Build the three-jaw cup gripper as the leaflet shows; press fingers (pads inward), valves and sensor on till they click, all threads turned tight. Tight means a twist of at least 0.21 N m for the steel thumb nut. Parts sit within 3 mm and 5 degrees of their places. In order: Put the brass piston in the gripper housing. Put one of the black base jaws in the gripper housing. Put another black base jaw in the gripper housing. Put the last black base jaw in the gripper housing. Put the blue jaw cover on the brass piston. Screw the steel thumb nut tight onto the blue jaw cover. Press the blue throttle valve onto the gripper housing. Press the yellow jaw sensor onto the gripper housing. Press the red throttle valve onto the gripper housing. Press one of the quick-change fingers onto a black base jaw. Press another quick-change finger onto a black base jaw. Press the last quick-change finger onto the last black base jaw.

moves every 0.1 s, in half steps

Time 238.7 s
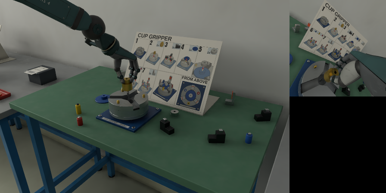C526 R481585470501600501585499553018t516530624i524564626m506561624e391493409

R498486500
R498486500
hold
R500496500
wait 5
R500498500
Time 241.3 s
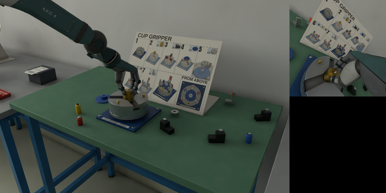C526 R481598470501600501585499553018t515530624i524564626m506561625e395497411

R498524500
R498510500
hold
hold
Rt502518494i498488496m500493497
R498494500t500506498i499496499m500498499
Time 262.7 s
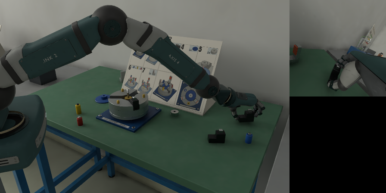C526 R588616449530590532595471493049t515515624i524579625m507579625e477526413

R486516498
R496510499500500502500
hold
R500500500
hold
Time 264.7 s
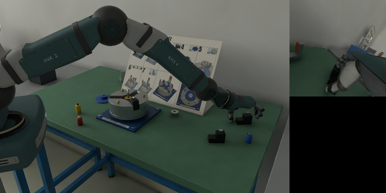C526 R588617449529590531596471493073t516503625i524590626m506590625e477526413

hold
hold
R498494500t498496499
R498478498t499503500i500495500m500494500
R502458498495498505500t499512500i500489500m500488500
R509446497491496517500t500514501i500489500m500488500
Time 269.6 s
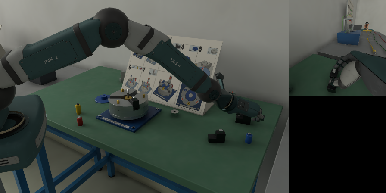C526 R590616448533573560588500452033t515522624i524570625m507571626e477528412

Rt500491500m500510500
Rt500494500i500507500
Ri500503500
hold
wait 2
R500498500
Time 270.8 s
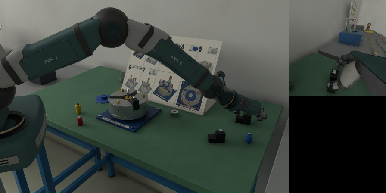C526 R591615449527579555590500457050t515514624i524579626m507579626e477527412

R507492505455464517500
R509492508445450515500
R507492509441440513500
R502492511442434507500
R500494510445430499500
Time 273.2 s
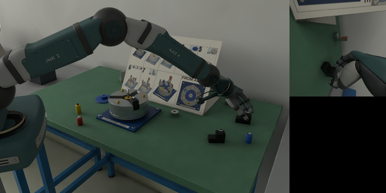C526 R590615450555576466552500585037t515521624i524573626m506573626e476528418

R498498502495494493500
hold
R500500500
hold
Rt500505500i500494500m500495500
hold
R500500500i500494500m500494500
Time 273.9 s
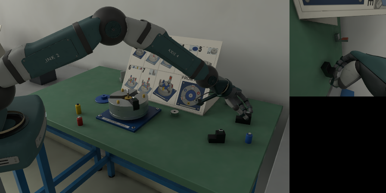C526 R590614450559574466550500587030t515524624i524569626m506569626e476527418

Rt500504500i500494500m500494500
Rt500504500i500494500m500494500
Rt500504500i500493500m500494500
Rt500499500i499498499m500499499
Rt500504499i499497499m500498499
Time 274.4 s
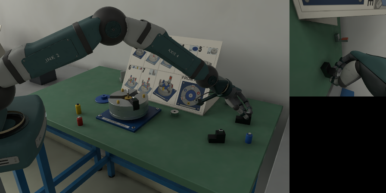C526 R590614450559574466550500587022t515526625i524563626m506563626e476527418

Rt500506499
Ri500496499m500498499
hold
R500502500
Ri499496499
R500504500t501506499
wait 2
R502502500502502502500
R502502500503504507500
R502502498508508511500
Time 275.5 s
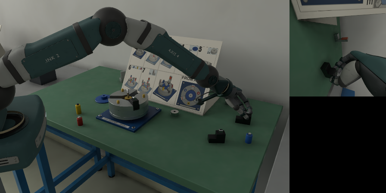C526 R590615450557575466551500586020t515528625i524562626m506562625e476528418

R504502499511514518500
R504500499513518520500
R504502499513516518500
R502502498508512513500
R502504498505506507500
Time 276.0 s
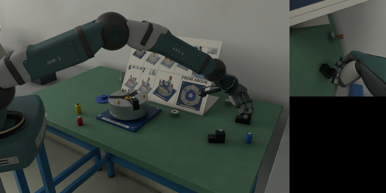C526 R590614450541585468561500579020t515527625i524562626m506563624e477531418

hold
hold
R500504500500500502500t501510498i499496499m500498501
R500502500t502519494i499491497m500494499
R500490500t503530488i498485494m500489496
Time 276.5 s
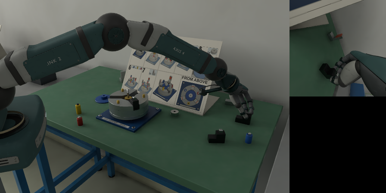C526 R591614450540586468562500578019t515529624i524562626m506562625e477531418

R494474499t504533486i497483494m500487495
R471450503500498500500i497482493m499485494
R442430511i496481493
R410426516502496502500t503529488i496480492m499484493
R390434518503496505500
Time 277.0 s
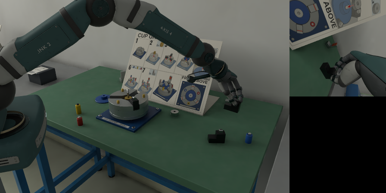C526 R576600453540587470560500580017t516531624i524563626m507563626e469515417

R377442520505496507500
R371448519506498511500
R371456519508502515500
R371460519511506518500
R371464521514512525500
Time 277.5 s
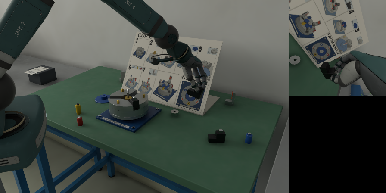C526 R543589458530592476562500578017t516531624i524563626m507563626e448492415

R371466521515520531500
R373470522518530539500
R377474522519542548500
R388480518518552552500
R402484516514560551500
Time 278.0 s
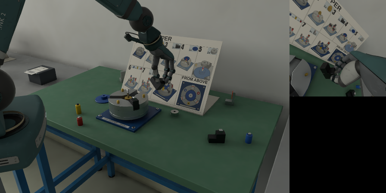C526 R510583463487599489583516554017t516531624i524563626m507563626e431482411

R415490514510564550500
R425494512504568547500
R434496509499570544500
R438498508493572541500
R442500507490572539500
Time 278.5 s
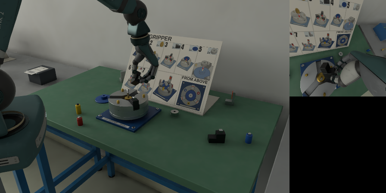C526 R490582466450586511586550499017t516531624i524563626m507563626e427481412

R446502507484572536500
R450502506479572531500
R453504504475572528500
R455506505470572523500
R457506505466570521500
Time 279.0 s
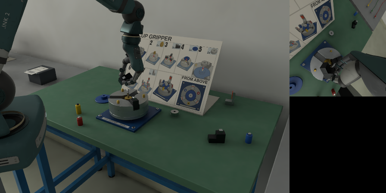C526 R477583469444577531551561439017t516531624i524563626m507563626e429483416

R461508506461566516500
R463510504458564511500
R465512504454562507500
R469514503453558504500
R477518504455550501500
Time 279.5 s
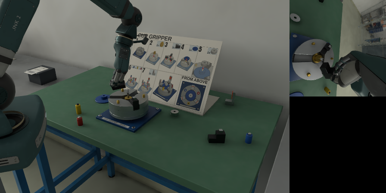C526 R468587470456585527501531405017t516531624i524563626m507562626e432487426

R483520503460540497500
R489520502470530497500
R496518499480518497500
R500514500490508498500
R500510498t502528488m498484492
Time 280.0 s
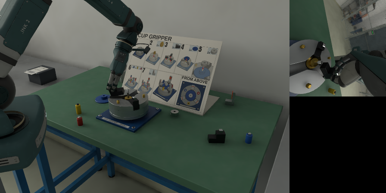C526 R466592470462591517483511402017t516531624i524563626m507562626e436493433

R500504498500500500500
R500502498
R500500500
R500498500
hold
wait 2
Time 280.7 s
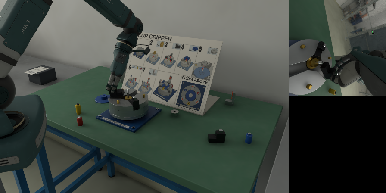C526 R466593470462591518483512402017t516531624i523563626m506562625e437493433

R502498502497496506500
R505498505495492515500
R509500506493488521500
R509500506492488525500t501528488m500485493
R505500505495490519500
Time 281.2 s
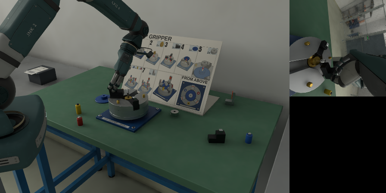C526 R467592471450586511488506401017t516531624i523563626m506562625e442500438

R504500503496494512500
hold
hold
hold
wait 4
R500500500
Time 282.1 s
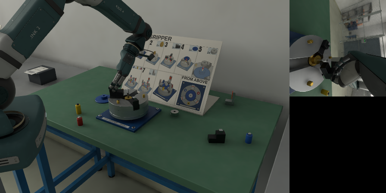C526 R467592471444582507491503400017t516531624i523563626m506562626e443502440

R500502498498500502500
R500506498
R500508500
R498506498
R499504494498502500500
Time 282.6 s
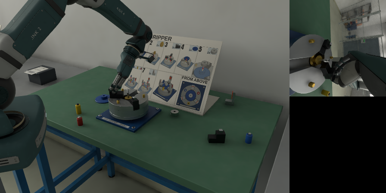C526 R467594471443582507491501400017t516531624i523563626m506562626e444503440

R499502492
R501504496498502502500
R500506502495500503500
R501508506491500505500
R501508508491500505500
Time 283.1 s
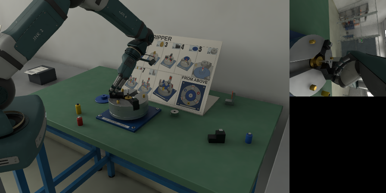C526 R468596471441581504489497401016t514531623i523563626m506562626e446505442

R501510508491500503500
R499508506
R499510504
R498506502500498500500
R494504501
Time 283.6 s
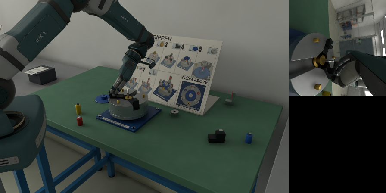C526 R467598471440580501489493401017t515531623i523563626m507562626e447509444

R494504501
hold
R500504500
R502506500
hold
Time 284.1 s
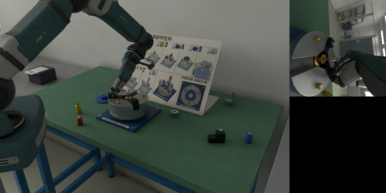C526 R467599472440580500490493401017t515531623i523563626m507562625e447509445

hold
R502502500
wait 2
Rt500515496i499490497m499492497
Rt499500500i500499500m500499500
R500498500t500498500i500502500m500502500
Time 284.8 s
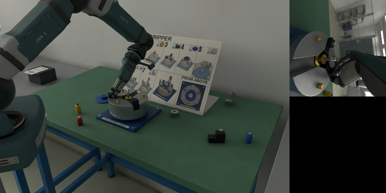C526 R467599472440580500490493401019t515529624i523564626m506562625e447509445

R500498498t500496500i500504500m500505500
Rt500492500i500509499m500511500
Rt500491500m500509500
Rt500495500i500505499m500505500
R500498500t500499500i500501500
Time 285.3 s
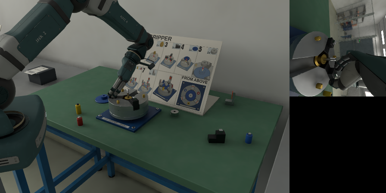C526 R467599472440580501490493401037t515521624i523573625m506572625e447509444

R500486500
R505470497502500500500t500498500i500502500m500503500
R521456485510502500500
R541450470522502502500
R573458451537502498500
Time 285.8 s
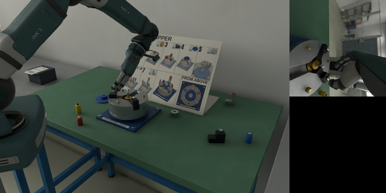C526 R473589468440579511489505401041t515519624i523575625m506575626e447504439

R600474435550500494500
R611490427557492487500
R611502429560482479500
R601510438557472471500
R594514444551466464500
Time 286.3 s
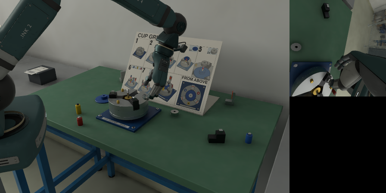C526 R502589450447574542508553416041t515519624i523575625m506575626e451495419

R591516452543460458500
R588516456536454455500
R586520457528450452500
R584522457521448447500
R584522457513446445500
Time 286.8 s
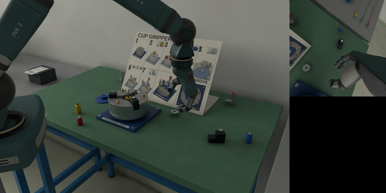C526 R525594438461582542563557447041t515519624i523575625m506575626e450492408

R586524455505444444500
R589528454498446441500
R591530452489448442500
R587528453484456447500
R580528456483466455500
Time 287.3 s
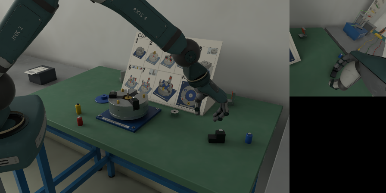C526 R549601425489597523597515483041t515519624i523575625m506575626e455494403

R564526466485476467500
R547520475489486478500
R527512486494494487500
R511504494
R502500498
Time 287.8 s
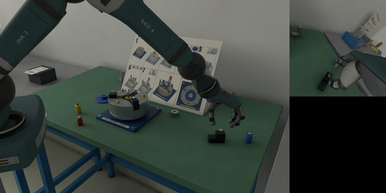C526 R558604420501599516600500492041t515519624i523575625m506575626e460499402

R500500500500500500500
hold
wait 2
R500510502500498500500
R499522504498498500500
R501536506t501504500i500498500m500497499
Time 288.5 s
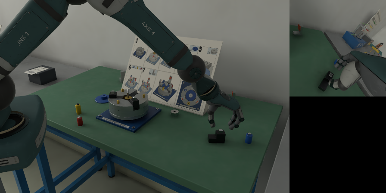C526 R558607421501599515600500493041t515519624i523575625m506575626e461500402

R501544506500498500500t500503500i500497500m500497500
R499538506t500504500i500499500m500498500
R499528504t500503500i500496500m500496500
R500514502t500503500i500496500m500495500
R500508502t500503500i500496500m500495500
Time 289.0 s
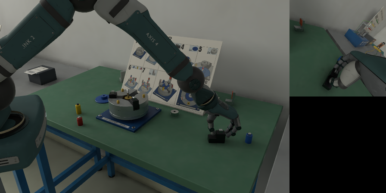C526 R559615422501599515600500494030t515524624i523570625m506569625e464504403

Rt500503500i500496500m500495500
R500502500t500503500i500496500m500495500
R500502500t500503500i500495500m500500499
Rt500499500i501500500m500499500
Rt500503499i500499499m500497499
Rt500504499
R500502500496496499500t500505499i499498499
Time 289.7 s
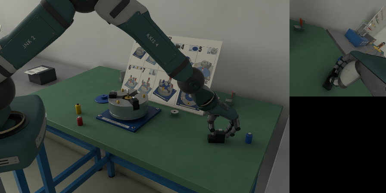C526 R559615422501599515600500494025t515526624i524567625m507566625e465504403

R500500502492490501500
R499500504486480500500i500498500
R499502504480472499500
R499502504478468498500
R499502504478468496500
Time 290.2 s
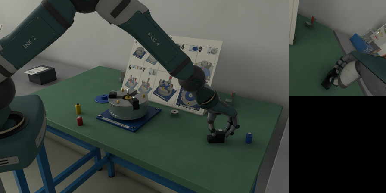C526 R558615422500600502599500513025t516526624i524567625m507566625e465505404

R499502504482474497500
R500500502488482498500
R500500502494490499500
hold
hold
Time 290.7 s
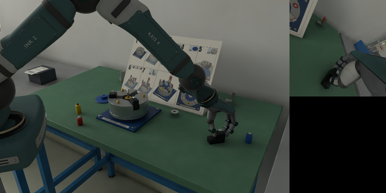C526 R558615422502600492596500527025t516526624i524567625m507566625e465505404

R500500500500500500500t500507499i499496499m500496499
R500498500t501517496i499491498m499492497
R500486500t502527491i498486496m499487495
R495470503500498500500t502530488i498484495m499485493
R478446521498494500500t502531488i498483495m499484494
R455428541498488502500
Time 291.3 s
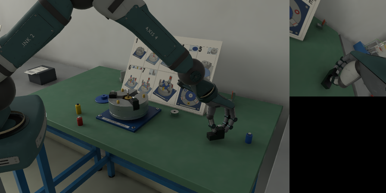C526 R557610424502600491596500529022t515528624i524566625m506565625e462501405

R431426564496482501500
R412436577496478501500t503531488
R403448585495474503500
R400454591495472503500
R397460595495470503500
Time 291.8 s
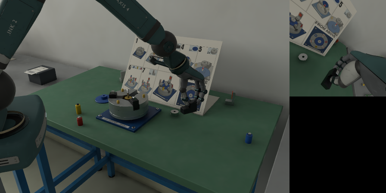C526 R535594443503599488588503548022t515528624i524565625m506564626e443488409

R395466594495470503500
R393470594495468503500
R391476598495466503500
R391482598495466503500
R393488596495466503500
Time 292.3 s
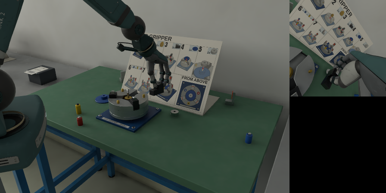C526 R508588466506599485570507571022t515528624i524565625m506564626e428481412

R400498589496468501500
R412510577498472502500
R438522555498480502500
R462528534500488502500
R483524517
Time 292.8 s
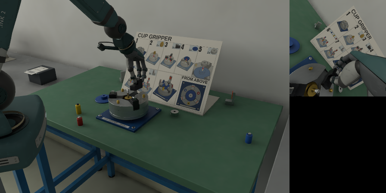C526 R490591482509598484553509584022t515528624i524565625m506564626e424481416

R493514507
R495506503
R498502502
hold
hold
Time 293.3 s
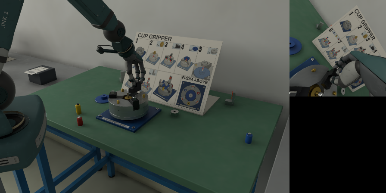C526 R489593483508598484553509585022t515528624i524565625m506564626e425482418

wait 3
R500500500
R498502500
R498504500
R500506500
R500506502498498500500
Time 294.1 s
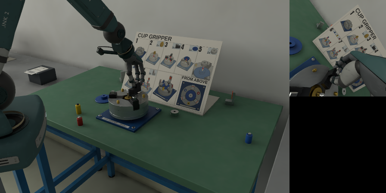C526 R489595483508598484552510585022t515528624i524565625m506564626e425482418

R495502503
R493500503500498500500
R496502501
R500506500
R500508498502502498500
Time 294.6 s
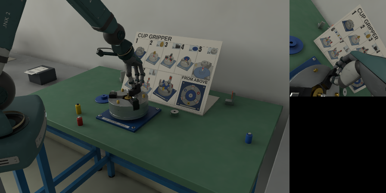C526 R488596484509598484552509585022t515528624i524565625m505564626e426482419

R499508496507504497500
R499508496507504497500
R501508496505504497500
R503510496502502498500
R502508498
